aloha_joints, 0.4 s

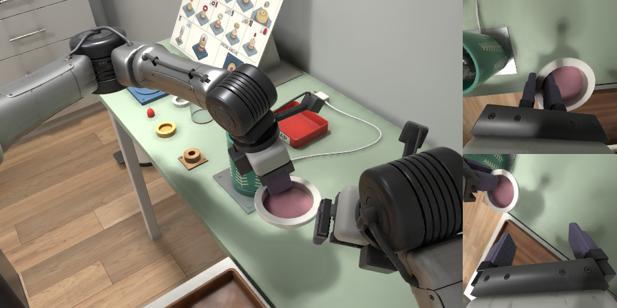R joints 58 30 -41 121 -107 101 30, 470 -94 205, 23 42 -88, 70 -70 -16, 94. L joints 81 36 -81 117 71 -90 -116, 489 104 137, 26 -7 -96, -27 -96 0, 17. Torso joints 334. Base. Camera 184 -305 635, 37 66 -65, 83 -55 -9
[1.417, 0.627, -1.408, 2.041, 1.245, -1.575, -2.029, 0.18, 1.014, 0.532, -0.720, 2.119, -1.873, 1.763, 0.517, 1.00, 0.334, 0.000, 0.000, 0.000]

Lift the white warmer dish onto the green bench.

[1.303, 0.635, -1.482, 2.019, 1.106, -1.455, -2.120, 0.00, 1.014, 0.532, -0.720, 2.118, -1.874, 1.762, 0.517, 1.00, 0.334, 0.000, 0.000, 0.000]
